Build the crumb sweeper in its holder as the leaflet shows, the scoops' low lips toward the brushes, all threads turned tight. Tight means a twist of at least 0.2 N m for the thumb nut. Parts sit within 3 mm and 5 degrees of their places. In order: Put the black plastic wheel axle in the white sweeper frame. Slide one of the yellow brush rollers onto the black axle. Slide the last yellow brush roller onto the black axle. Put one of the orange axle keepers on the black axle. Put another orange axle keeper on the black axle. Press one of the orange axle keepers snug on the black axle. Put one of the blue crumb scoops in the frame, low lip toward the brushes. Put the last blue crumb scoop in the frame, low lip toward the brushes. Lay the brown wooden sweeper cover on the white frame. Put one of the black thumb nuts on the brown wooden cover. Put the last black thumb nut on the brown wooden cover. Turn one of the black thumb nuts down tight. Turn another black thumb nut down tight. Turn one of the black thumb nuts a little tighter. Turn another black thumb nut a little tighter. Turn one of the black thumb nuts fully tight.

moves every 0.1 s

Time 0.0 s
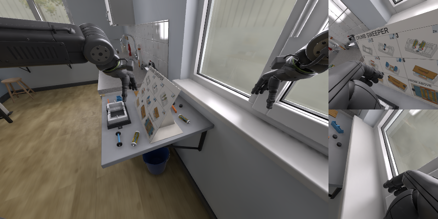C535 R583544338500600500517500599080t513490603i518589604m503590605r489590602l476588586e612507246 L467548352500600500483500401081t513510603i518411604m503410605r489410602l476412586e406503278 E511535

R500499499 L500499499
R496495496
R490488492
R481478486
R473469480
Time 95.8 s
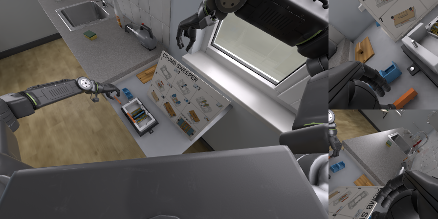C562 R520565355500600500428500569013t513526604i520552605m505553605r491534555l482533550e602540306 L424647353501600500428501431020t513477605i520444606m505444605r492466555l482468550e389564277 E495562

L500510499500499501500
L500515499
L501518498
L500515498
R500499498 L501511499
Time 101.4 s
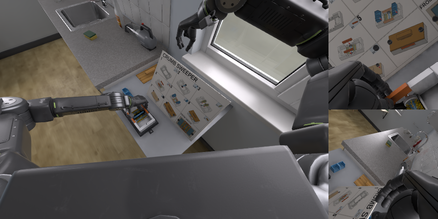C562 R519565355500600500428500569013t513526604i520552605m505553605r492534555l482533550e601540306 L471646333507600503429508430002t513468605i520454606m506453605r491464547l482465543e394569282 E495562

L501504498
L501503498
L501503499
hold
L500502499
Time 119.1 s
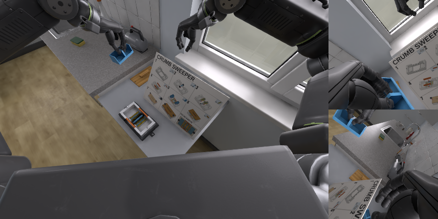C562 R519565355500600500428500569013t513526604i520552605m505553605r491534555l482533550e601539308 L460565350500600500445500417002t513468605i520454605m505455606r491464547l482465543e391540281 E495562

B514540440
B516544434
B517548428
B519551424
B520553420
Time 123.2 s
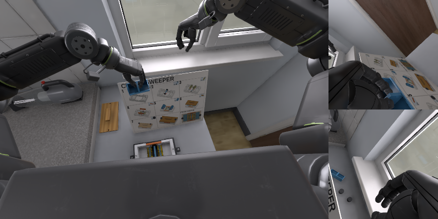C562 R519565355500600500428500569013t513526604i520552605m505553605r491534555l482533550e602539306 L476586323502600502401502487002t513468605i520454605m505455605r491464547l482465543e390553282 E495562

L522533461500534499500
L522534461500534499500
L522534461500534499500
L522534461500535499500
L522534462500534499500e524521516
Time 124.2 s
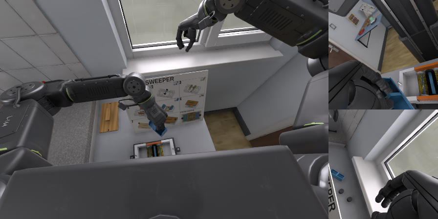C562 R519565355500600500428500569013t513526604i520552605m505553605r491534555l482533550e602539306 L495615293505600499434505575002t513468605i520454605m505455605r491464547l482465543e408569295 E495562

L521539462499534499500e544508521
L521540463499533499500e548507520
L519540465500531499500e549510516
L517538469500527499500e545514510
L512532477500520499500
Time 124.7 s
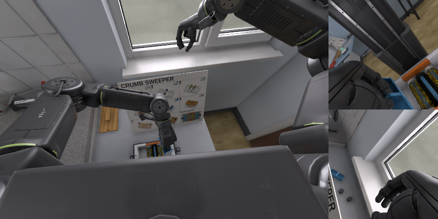C562 R519565355500600500428500569013t513526604i520552605m505553605r491534555l482533550e601539306 L504632279505600495475506597002t513469605i520454605m505455605r491464547l482465543e427573303 E495562

L508525484500514499500
L504516491
hold
hold
hold
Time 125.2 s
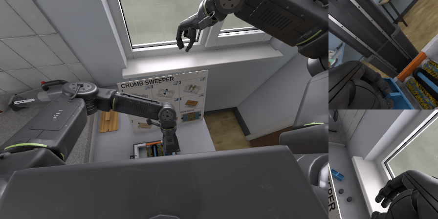C562 R519565355500600500428500569013t513526604i520552605m505553605r491534555l482533550e601539306 L506639275505600494487506599002t513469605i520454605m505455605r491464547l482465543e433577303 E495562

hold
L498500499501501501500
L497500498502502501500
L496502498502502501500
L497504498
L498505499
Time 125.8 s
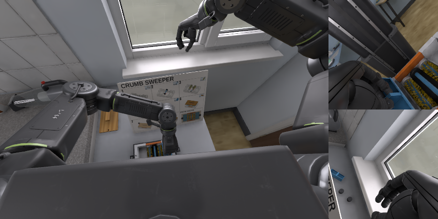C562 R519565355500600500428500569013t513526604i520552605m505553605r491534555l482533550e601539306 L505640275504600496489504599002t513469605i520454605m505455605r491464547l482465543e433577303 E495562

L499505500
L499504500501500500500
L499505500502500500500
L499505498503500501500
L500506497505500501500
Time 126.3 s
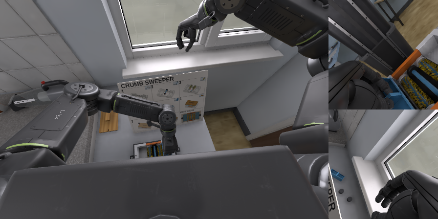C562 R519565355500600500428500569013t513526604i520552605m505553605r491534555l482533550e601539306 L505642275503600498489502599002t513469605i520454605m505455605r491464547l482465543e434578303 E495562

L501506496506500501500
L501506497506500500500
L501507497505500500500
L500507498
L500507499t499487495
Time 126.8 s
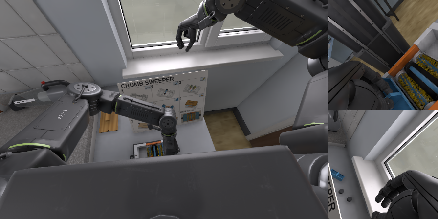C562 R519565355500600500428500569013t513526604i520552605m505553605r492534555l482533550e601539306 L506645274503600505489496599002t513469605i520454605m505455605r491464547l482465543e435578303 E495562

L500507499
L499507499500500500500
L499507499
L499506499
L499506499
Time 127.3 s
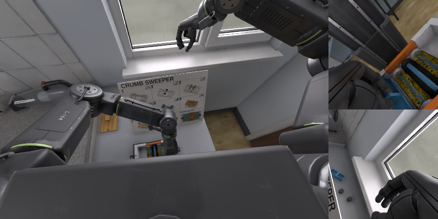C562 R519565355500600500428500569013t513526604i520552605m505553605r491534555l482533550e601539306 L506648274502600505489496599002t512469605i520454605m505455605r491464547l482465543e436580302 E495562

L499505499
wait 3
Lt500491497i499503499m500506497
Lt500498500i500501500m500501500
Lt500501500i500499500m500499500
Lt500501500i500498500m500498500
Lt500502500i500498500m500498500
Lt500502500i500497500m500497500
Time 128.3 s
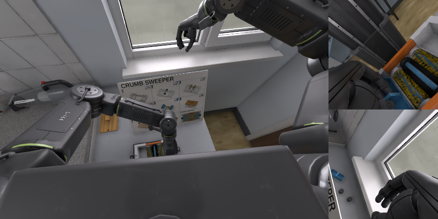C562 R519565355500600500428500569013t513526604i520552605m505553605r491534555l482533550e601539306 L506649274502600505489495599006t512471605i520452605m505453605r491464547l482465543e436580302 E495562

Lt500506499i500493500m500493500r500500501l500500501
Lt500506499m500492500r500503503l501502502
Li500495500r500501504l500501504
Lr500501506l500501503
Li500499500r500500505
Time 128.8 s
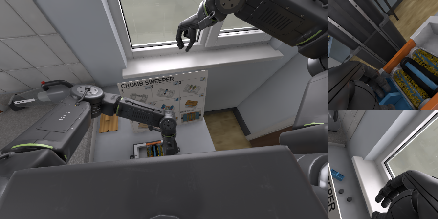C562 R519565355500600500428500569013t513526604i520552605m505553605r492534555l482533550e601539306 L506649274502600505489496599020t512477604i520445605m505445605r492465552l482467547e436580302 E495562

Lr500501504l500500501
Ll500500501
hold
L499499499r500500501l500500501
L499496499l501500501
L499493499l501500501
L499489499l500500501
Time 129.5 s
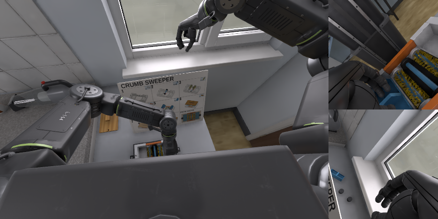C562 R519565355500600500428500569013t513526604i520552605m505553605r491534555l482533550e601539306 L506648274502600505489495599020t512477604i520445605m505445605r492466555l482467548e436580302 E495562

L499484498l500500502e499489505
L498472498
L495459497500499501500
L488447494501496502500e485467510
L477443490501493503500e477454510
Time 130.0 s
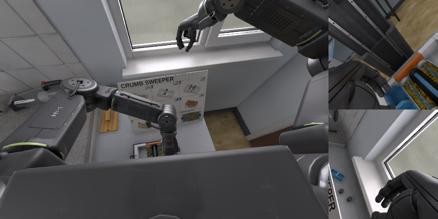C562 R519566355500600500428500569013t513526604i520552605m505553605r492534555l482533550e601539306 L504636274502600505488495599020t512477604i520445605m505445605r492466556l482467550e433572305 E495562

L462448487501489504500e462451504
L448459486501485506500
L437473488501481507500
L431486492500478508500
L428496498500477508500
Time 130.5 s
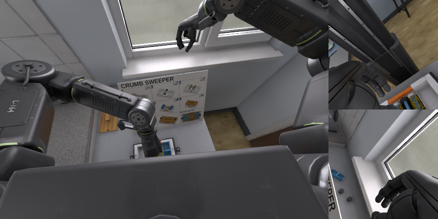C562 R519566355500600500428500569013t513526604i520552605m505553605r491534555l482533550e601539306 L484620269493600507467491594020t512477604i520445605m505445605r492466556l482467550e412557301 E495562

L428503505499476508500
L429506513498475508500e431486437
L431508520498474507500e441485434
L433508527497473507500
L436508534497472506500
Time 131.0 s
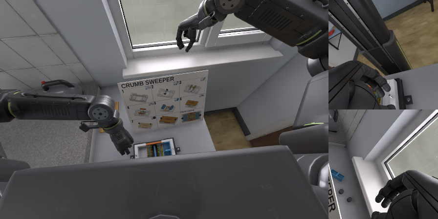C562 R519566355500600500428500569013t513526604i520552605m505553605r491534555l482533550e602539306 L455622275483599500437489577020t512477604i520445605m505445605r492466556l482467550e385551275 E495562

L439508541497471505500
L444507547497470504500
L449506553497469503500
L455505559497468502500
L461504564498467501500
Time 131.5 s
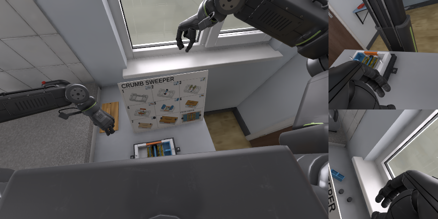C562 R519566356500600500428500569013t513526604i520552605m505553605r491534555l482533550e602540306 L433625294482597487411489545020t512477604i520445605m505445605r492466556l482467550e378550262 E495562

L469504567499466500500e507502516
L477505569501465499500e510502522
L485505571502465498500e513507526
L494506571504465498500
L503508569505464498500
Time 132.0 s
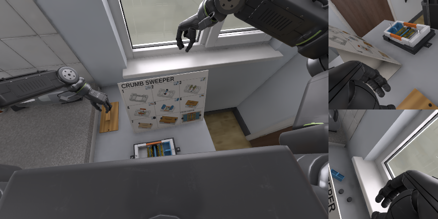C562 R519566355500600500428500569013t513526604i520552605m505553605r491534555l482533550e602539306 L424627321492597479400492498020t512477604i520445605m505445605r492466556l482467550e382552270 E495562

L512511567506464499500
L520514564507464499500
L528517560508465500500e522509529
L534520556509465501500e524507530
L541524551510465502500e528504532
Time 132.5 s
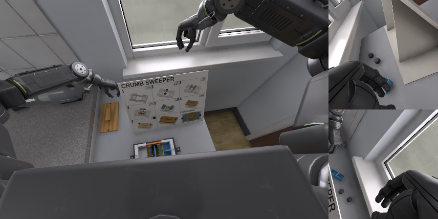C562 R520565355500600500428500569013t513526604i520552605m505553605r491534555l482533550e602539306 L432633348502599485413494450020t512477604i520445605m505445605r492466556l482467550e390556281 E495562

L545527544510466503500e533499535
L546528535510470503500e538494537
L543526526509475503500e544489540
L536521518507481503500e543485534
L527515511505487502500
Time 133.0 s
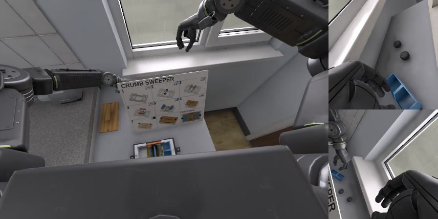C562 R519565355500600500428500569013t513526604i520552605m505553605r491534555l482533550e602539306 L448644363501600497441498419020t512477604i520445605m505445605r492466556l482467550e404553296 E495562

L516508505
hold
hold
L500499498501500500500
hold
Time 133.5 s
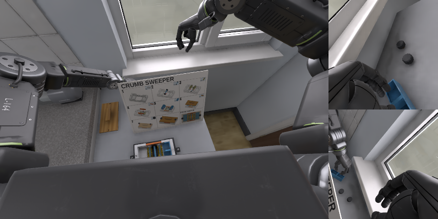C562 R519566355500600500428500569013t513526604i520552605m505553605r491534555l482533550e602539306 L452647365500600499446499416020t512477604i520445605m505445605r492466556l482467550e410552300 E495562

hold
hold
hold
hold
L501499497
L501499496
